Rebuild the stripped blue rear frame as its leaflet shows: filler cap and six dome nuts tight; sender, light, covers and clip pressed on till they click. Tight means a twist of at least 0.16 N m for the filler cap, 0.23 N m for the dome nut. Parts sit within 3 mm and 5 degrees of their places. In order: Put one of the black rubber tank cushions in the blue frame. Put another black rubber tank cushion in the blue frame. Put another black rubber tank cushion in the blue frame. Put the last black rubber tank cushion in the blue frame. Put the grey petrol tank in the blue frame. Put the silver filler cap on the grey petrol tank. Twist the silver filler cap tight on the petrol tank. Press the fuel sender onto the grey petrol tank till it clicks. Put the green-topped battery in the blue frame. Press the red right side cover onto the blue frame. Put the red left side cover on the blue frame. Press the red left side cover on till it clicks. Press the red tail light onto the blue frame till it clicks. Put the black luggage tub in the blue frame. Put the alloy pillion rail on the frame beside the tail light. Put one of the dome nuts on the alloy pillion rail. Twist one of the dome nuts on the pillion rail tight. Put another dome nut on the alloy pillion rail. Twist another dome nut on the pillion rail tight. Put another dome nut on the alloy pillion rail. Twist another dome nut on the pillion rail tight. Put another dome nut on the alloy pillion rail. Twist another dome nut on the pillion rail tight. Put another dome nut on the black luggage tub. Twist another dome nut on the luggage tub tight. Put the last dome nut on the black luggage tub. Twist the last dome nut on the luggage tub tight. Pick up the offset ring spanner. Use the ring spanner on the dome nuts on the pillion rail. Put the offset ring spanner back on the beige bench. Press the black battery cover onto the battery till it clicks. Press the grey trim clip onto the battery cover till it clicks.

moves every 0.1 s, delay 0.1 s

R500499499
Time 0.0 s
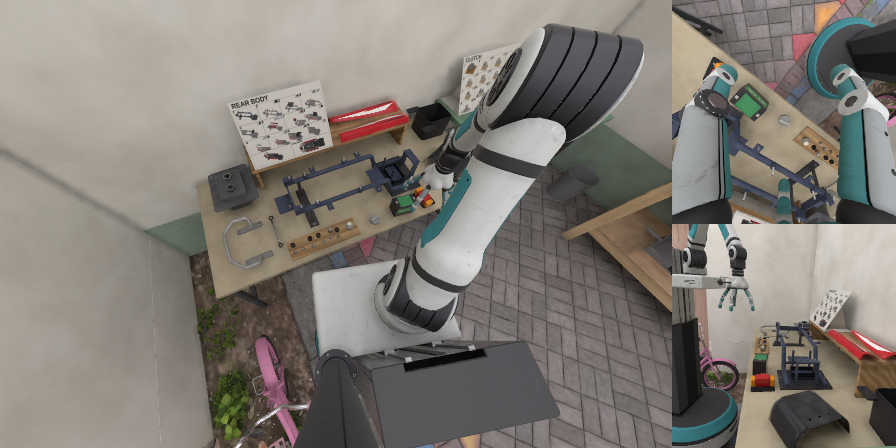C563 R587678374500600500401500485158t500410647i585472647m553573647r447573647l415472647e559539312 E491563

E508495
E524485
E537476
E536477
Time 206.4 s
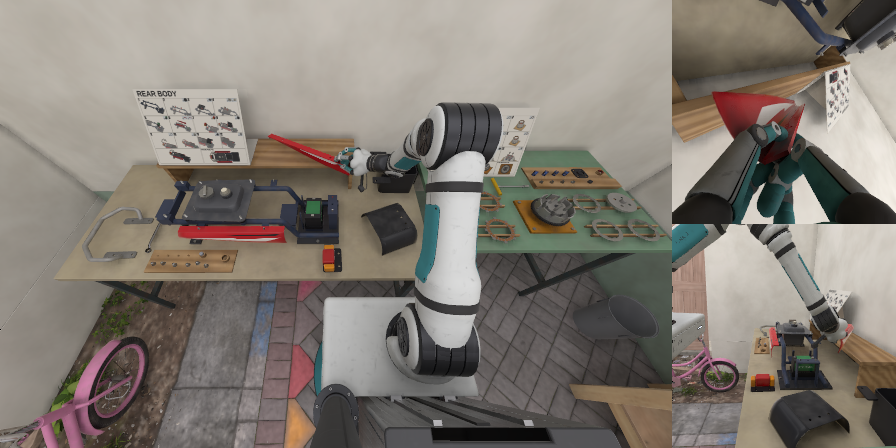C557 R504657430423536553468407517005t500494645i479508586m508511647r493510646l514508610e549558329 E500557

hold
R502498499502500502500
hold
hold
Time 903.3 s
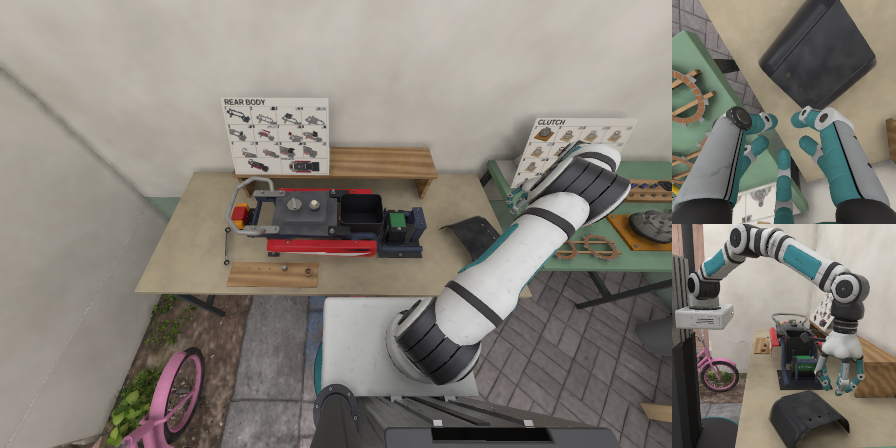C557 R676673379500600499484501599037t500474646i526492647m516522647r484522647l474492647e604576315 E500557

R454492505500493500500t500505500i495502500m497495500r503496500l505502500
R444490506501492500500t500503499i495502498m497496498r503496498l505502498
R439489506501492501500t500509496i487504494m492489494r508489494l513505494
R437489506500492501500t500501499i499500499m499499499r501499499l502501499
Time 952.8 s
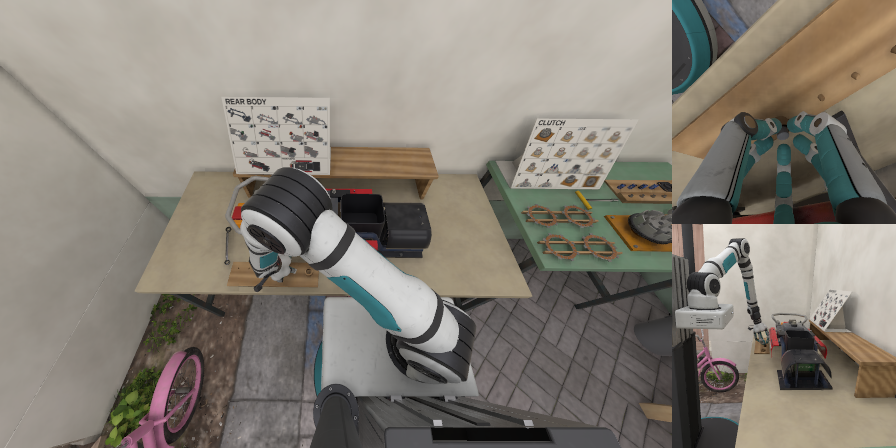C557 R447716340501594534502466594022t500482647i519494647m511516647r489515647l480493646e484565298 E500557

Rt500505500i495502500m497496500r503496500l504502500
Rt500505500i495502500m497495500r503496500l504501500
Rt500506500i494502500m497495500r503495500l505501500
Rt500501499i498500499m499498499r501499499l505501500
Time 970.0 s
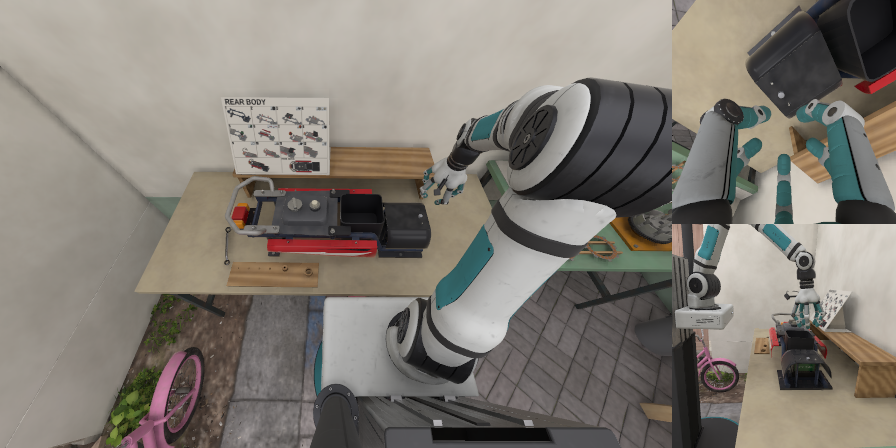C557 R588648381500599514502486599060t500462647i536488647m522530647r478531647l464489647e557533291 E500557

R500496498
hold
hold
hold
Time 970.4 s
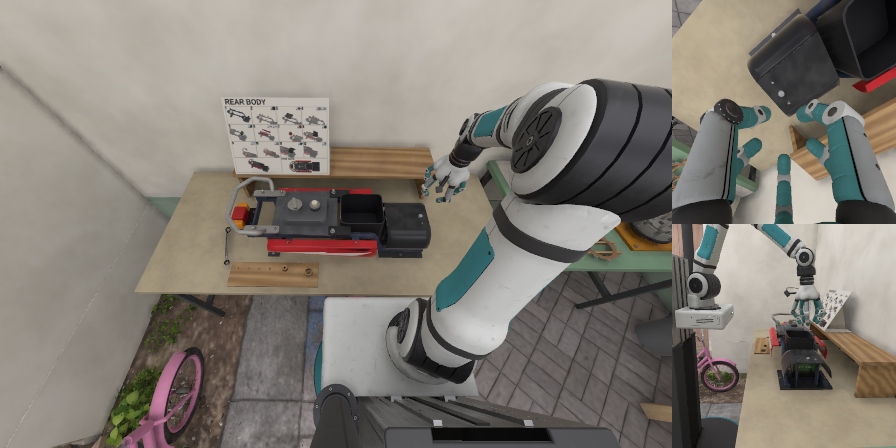C557 R588646380500599514502486599060t500462647i536488647m522530647r478531647l464489647e556533289 E500557

hold
hold
hold
hold
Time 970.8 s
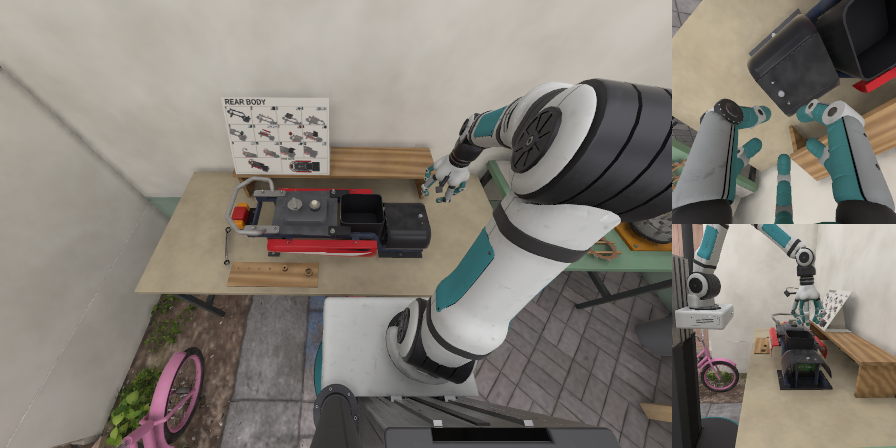C557 R588646380500599514502486599060t500462647i536488647m522530647r478531647l464489647e556533290 E500557

done
